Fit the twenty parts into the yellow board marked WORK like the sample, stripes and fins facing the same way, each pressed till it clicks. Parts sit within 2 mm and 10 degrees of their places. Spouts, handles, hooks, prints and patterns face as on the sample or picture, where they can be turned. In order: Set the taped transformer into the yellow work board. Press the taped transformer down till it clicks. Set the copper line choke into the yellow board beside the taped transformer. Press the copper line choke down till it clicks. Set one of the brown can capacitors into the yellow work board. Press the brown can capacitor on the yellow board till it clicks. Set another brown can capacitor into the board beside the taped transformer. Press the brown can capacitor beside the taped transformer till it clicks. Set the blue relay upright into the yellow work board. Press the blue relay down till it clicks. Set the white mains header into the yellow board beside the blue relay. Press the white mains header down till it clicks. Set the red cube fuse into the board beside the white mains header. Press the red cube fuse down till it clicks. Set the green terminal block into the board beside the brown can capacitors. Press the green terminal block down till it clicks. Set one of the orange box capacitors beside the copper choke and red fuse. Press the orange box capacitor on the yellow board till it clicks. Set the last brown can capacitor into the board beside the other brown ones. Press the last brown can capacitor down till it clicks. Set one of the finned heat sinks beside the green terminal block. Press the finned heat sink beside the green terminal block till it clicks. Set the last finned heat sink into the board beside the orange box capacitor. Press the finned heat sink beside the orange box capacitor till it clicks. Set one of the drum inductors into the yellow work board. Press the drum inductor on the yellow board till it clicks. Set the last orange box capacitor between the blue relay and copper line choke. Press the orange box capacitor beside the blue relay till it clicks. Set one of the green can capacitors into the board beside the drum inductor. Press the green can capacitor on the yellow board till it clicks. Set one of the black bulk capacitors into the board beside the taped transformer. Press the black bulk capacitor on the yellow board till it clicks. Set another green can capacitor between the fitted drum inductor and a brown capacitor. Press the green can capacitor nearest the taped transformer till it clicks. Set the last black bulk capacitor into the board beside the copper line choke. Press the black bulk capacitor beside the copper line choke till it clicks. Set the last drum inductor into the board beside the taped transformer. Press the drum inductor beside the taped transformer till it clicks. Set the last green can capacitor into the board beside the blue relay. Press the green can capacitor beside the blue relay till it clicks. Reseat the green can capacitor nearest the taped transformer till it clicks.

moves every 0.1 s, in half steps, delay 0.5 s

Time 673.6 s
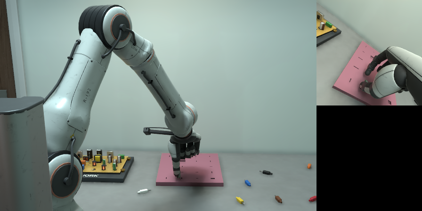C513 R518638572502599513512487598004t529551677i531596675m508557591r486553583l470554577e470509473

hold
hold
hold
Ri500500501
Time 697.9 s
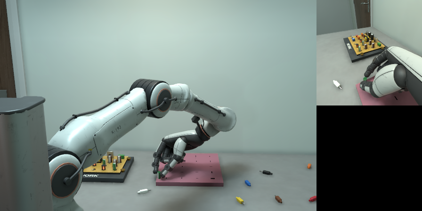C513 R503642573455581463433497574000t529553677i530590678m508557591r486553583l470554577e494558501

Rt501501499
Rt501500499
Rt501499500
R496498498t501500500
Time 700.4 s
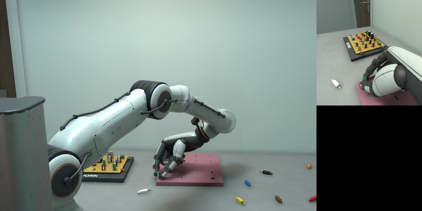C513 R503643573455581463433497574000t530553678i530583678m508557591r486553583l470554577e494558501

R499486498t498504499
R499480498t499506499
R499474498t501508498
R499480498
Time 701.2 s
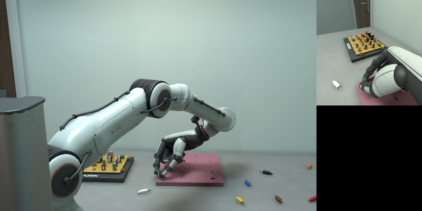C513 R503640573455582463433497574000t530552678i530582678m508557591r486553583l470554577e494556501

R502486496502504496500
R508476494505508491500
R519470489509518482500
R527472485511526473500
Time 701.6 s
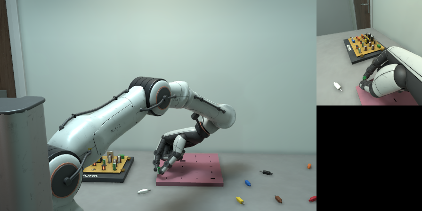C513 R503639573455582463433497574000t531553677i530583678m508557591r486553583l470554577e494556500

R533474483513532466500
R537480482512534461500
R541484481510538455500
R540488482506538454500
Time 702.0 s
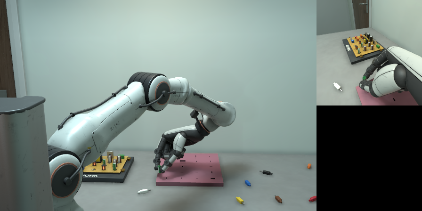C513 R504636572458584467436499577000t531553677i530584678m508557591r486553583l470554577e492546497

R538490484504540452500
R538494486503540453500
R537496488501538457500
R528496490499532464500
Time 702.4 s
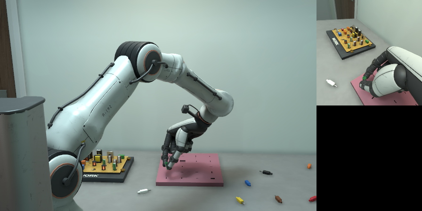C513 R513632570474595482458505590000t531553677i530584678m508557591r486553583l470554577e484523484

R525498492499526467500
R522498495498522470500
R519498495498520476500
R516498497496516480500
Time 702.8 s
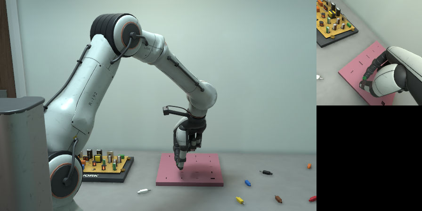C513 R524631567502599488491512599000t531553677i530584678m508557591r486553583l470554577e472510474

R515500496495516481500
R513502497496514483500
R514500498497514481500
R514500498497514481500
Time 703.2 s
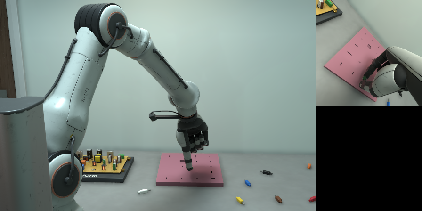C513 R530631565520597485514513598000t531553677i530584678m508557591r486553583l470554577e466507472

R515500496496514483500
R517502496495514481500
R520502496495516478500
R527504495494522471500
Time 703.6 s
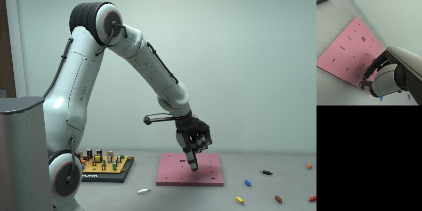C513 R534631564530593480527512596000t531553677i530584678m508557591r486553583l470554577e464507473

R536506496490530464500
R544510497485534458500
R547514497481534456500
R544520497479530460500
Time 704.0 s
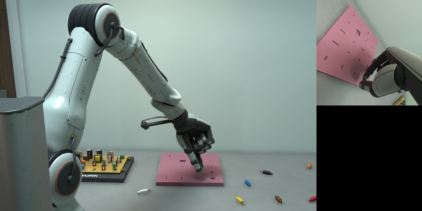C513 R538631563539588474539510592000t531553677i530584678m508557591r486553583l470554577e463508477

R537526498480526467500
R526530497484520474500
R512526498490510485500
R503516497
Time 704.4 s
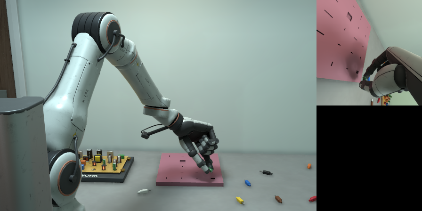C513 R547633561551574457560505580000t531553677i530583678m508557591r486553583l470554577e464517490

hold
hold
hold
R500504500
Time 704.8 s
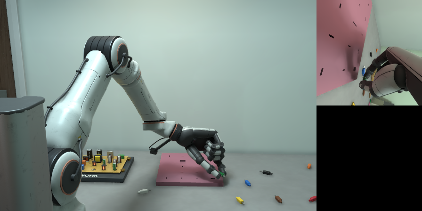C513 R554638560555558439574500567000t531553677i530584678m508557591r486553583l470554577e466531502

R500508500
R500510500
R500506500
R499504498
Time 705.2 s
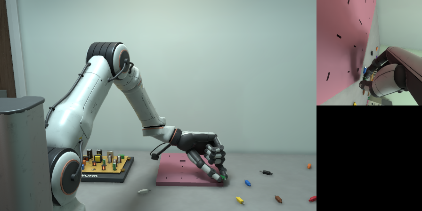C513 R555639560556556439574500567000t531553677i530584678m508557591r486553583l470554577e467531502

R499504498
hold
R499502498
hold
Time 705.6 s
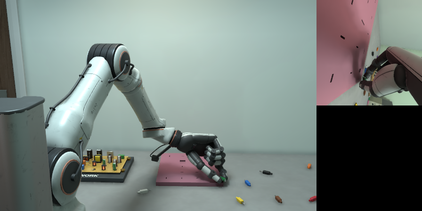C513 R555641560556556439574500567000t531553677i530584678m508557591r486553583l470554577e467533503

Rt499499500
Rt500498500
hold
R500500497
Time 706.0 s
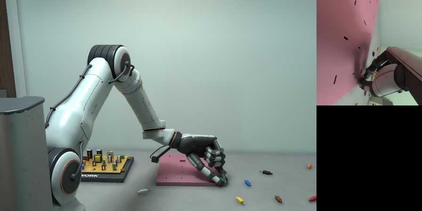C513 R555642560556556439574500567000t530553677i530584678m508557591r486553583l470554577e467533504

Rt501502499
Rt501503499
Rt502506498
Rt502508498
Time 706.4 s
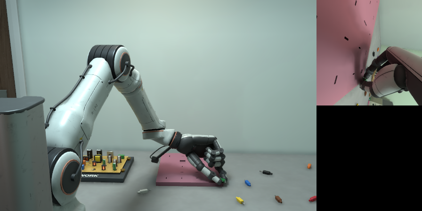C513 R555642560556556439574500567000t529551678i530583678m508557591r486553583l470554577e467533504

hold
Rt502506499
Rt501504499i500503500
Rt501502500
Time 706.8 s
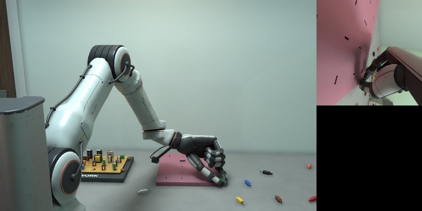C513 R555642560556556439574500567000t529551677i530582678m508557591r486553583l470554577e467533504

Rt501500500
Rt501498500i500503500
Rt500496500
Rt500496500i500501500
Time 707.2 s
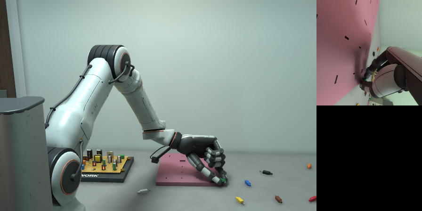C513 R555642560556556439574500567000t530553677i530583678m508557591r486553583l470554577e467533504

Rt500496500i500499500
Rt501499500
Rt500502500
Rt500503500
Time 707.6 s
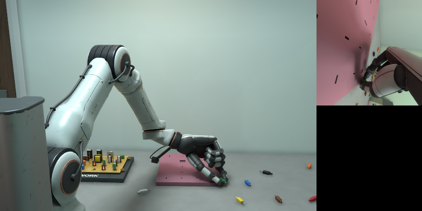C513 R555642560556556439574500567000t529552677i530587678m508557591r486553583l470554577e467533504

Ri500501500
hold
Rt500502500
Rt501503499
R500498500t501504499
R500496500
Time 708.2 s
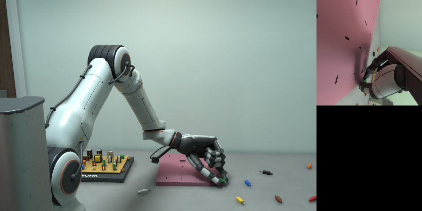C513 R555642560556556439574500567001t529550677i530588678m508557591r486553583l470554577e467533504

R500490500t501503499
R500486500t501502499
R500482497t501499500
R500478497501500502500t500497501
R503472495505500512500t499497501
R505474493511502522500
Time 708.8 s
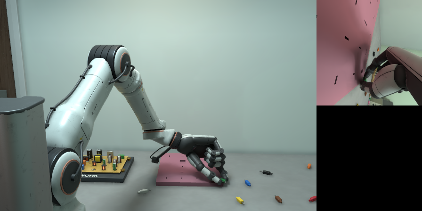C513 R555642560556556439574500567000t529553677i530588678m508557591r486553583l470554577e467533503

R509478492516502528500
R511484491519504531500
R511486491520504533500
R511488491521506535500
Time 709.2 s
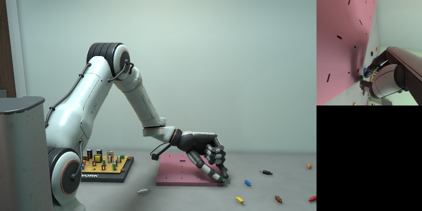C513 R555638560555557439574500567000t530552677i530588678m508557591r486553583l470554577e467530501

R509488489523506533500
R509490489523506530500
R511492488524508529500
R511492488526508531500
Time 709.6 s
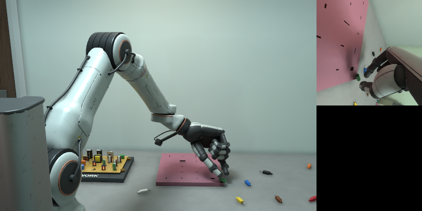C513 R556635559540574445574509566000t529551677i530588678m508557591r486553583l470554577e470522493

R510494487526508531500
R510496487526510528500
R508500485529510525500
R506502485531508524500
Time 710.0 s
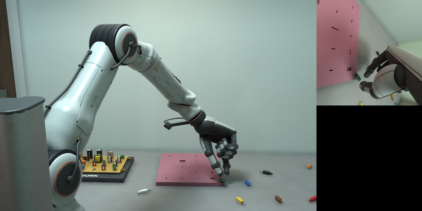C513 R557634558519588457574516566000t529551677i530588678m508557591r486553583l470554577e474518485

R506502485531508524500
R507502486531508521500
R506504485530508520500
R503506485530508517500
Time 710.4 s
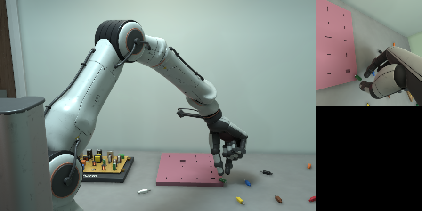C513 R559634557497597474574519564000t529551677i530588678m508557591r486553583l470554577e479516479

R501506486528506515500
R503506487527506514500
R501508489529506512500
R500512487529504512500
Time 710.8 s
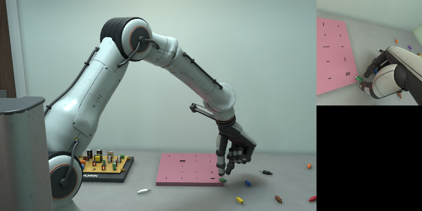C513 R559635555480598497575517564000t529551677i530588678m508557591r486553583l470554577e483515473

R500512487532504513500
R501512489534504513500
R501512489534504513500
R501510489533502511500
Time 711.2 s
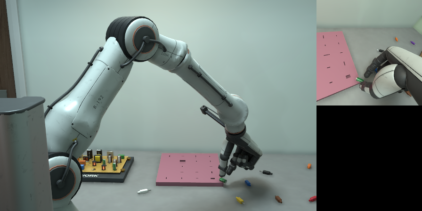C513 R560636554471594518576512564000t529551677i530588678m508557591r486553583l470554577e487516468

R501508492526502509500
R500506494519502507500
R497504497511500504500
hold
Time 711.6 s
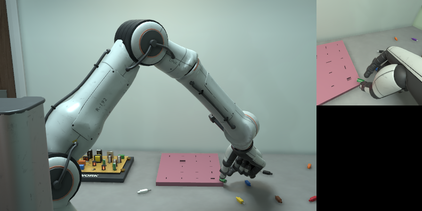C513 R560638553464585539577504564000t529551677i530588678m508557591r486553583l470554577e494519465

hold
hold
hold
hold
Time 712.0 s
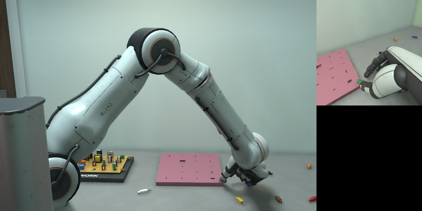C513 R561640552459574553578497563000t529551677i530588678m508557591r486553583l470554577e499523463

hold
R497496500
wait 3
R494502505
R492508512
R490512513
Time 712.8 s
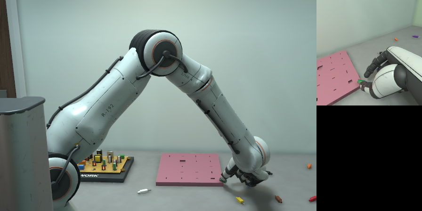C513 R561639552459574554577497563000t529551677i530588678m508557591r486553583l470554577e499523463

R492514512
R494514508
R495514504
R496510501
R497506500
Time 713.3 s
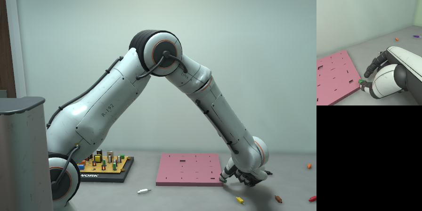C513 R560641554459574553577497564000t529551677i530588678m508557591r486553583l470554577e499524465

R499502498
R499500498
R499500498
hold
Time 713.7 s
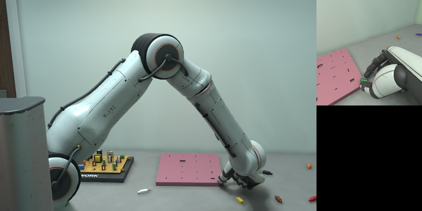C513 R559645556459574553577497564000t529551677i530588678m508557591r486553583l470554577e500526466

hold
hold
R499496498
hold
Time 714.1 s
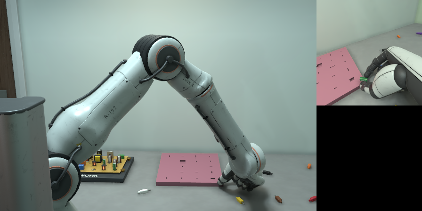C513 R559646556459574554577497563000t529551677i530588678m508557591r486553583l470554577e500526466

R499496498
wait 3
Ri500494498
hold
hold
Ri500496499
Rt501500500
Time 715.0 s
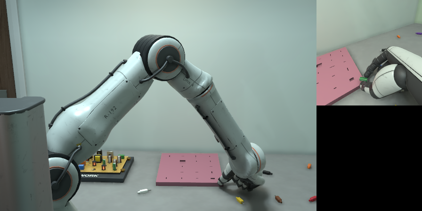C513 R559645556459574554577497563000t529551677i530588678m508557591r486553583l470554577e500526466

Rt501501500
Rt501503500
hold
Rt501505499
